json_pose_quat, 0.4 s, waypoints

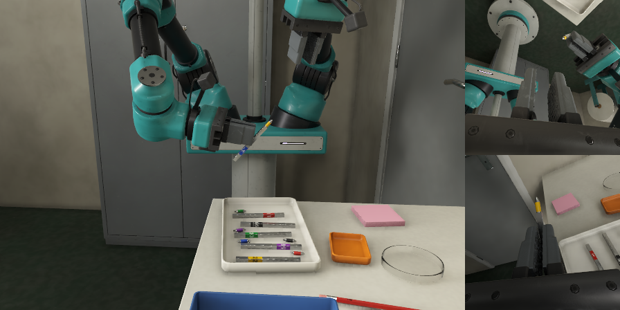R 698 -50 153, 7 98 -17, 98 -10 -19, 6. L 719 46 307, -30 -16 -94, 34 -94 6, 19. Camera 1480 -78 347, -96 0 -29, 0 100 0
{"right": {"position": [0.698, -0.050, 0.153], "rotation": [0.482, -0.608, -0.467, -0.425], "gripper": 0.006}, "left": {"position": [0.719, 0.046, 0.307], "rotation": [0.057, 0.971, 0.164, -0.162], "gripper": 0.019}}

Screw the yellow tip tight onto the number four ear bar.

{"right": {"position": [0.713, -0.031, 0.105], "rotation": [0.324, -0.653, -0.644, -0.233], "gripper": 0.000}, "left": {"position": [0.718, 0.050, 0.309], "rotation": [0.057, 0.971, 0.163, -0.162]}}
